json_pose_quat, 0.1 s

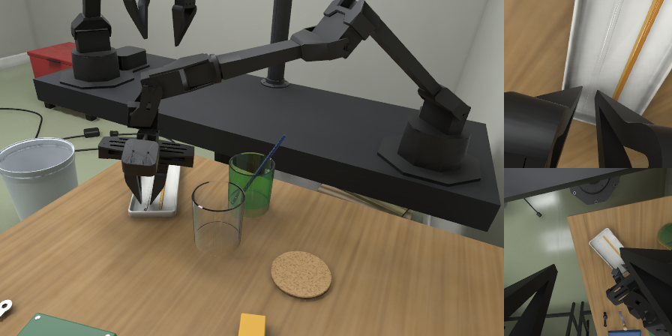R 290 -51 255, 4 -5 -100, -7 100 -6, 66. L 461 28 19, 14 -5 -99, -50 86 -11, 15. Camera 876 402 420, -79 -33 -52, -42 90 6
{"right": {"position": [0.290, -0.051, 0.255], "rotation": [0.019, -0.036, 0.999, -0.027], "gripper": 0.066}, "left": {"position": [0.461, 0.028, 0.019], "rotation": [0.061, -0.264, 0.962, -0.042], "gripper": 0.015}}

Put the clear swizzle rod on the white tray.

{"right": {"rotation": [0.019, -0.037, 0.999, -0.027]}, "left": {"position": [0.458, 0.029, 0.041], "rotation": [0.058, -0.265, 0.961, -0.047], "gripper": 0.014}}
